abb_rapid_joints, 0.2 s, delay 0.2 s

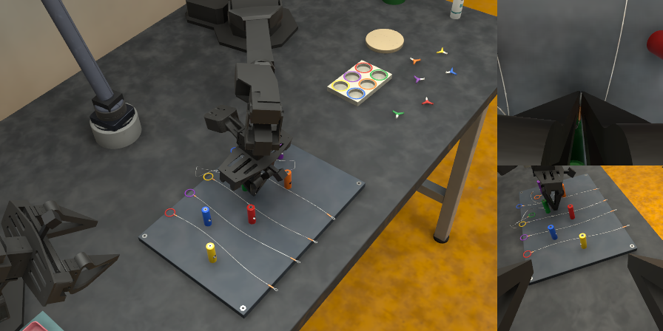R joints -4 -30 138 58 66 89, 306 -329 193, 30 76 -58, 91 -40 -6, 66. L joints 56 58 34 9 92 -135, 351 -23 16, -17 -3 -98, -18 -98 7, 1. Camera 759 -598 819, -40 56 -72, 85 52 -7
T_ROB_R: MoveAbsJ [-4.1,-30.0,138.3,58.4,65.7,88.5], vmax, fine, tool0;
T_ROB_R: g_MoveTo 66.0;
T_ROB_L: MoveAbsJ [56.2,57.8,33.9,9.3,92.2,-134.8], vmax, fine, tool0;
T_ROB_L: g_MoveTo 1.0;

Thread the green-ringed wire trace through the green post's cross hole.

T_ROB_L: MoveAbsJ [58.5,56.3,35.9,3.4,88.7,-144.7], vmax, fine, tool0;
T_ROB_L: g_MoveTo 0.0;
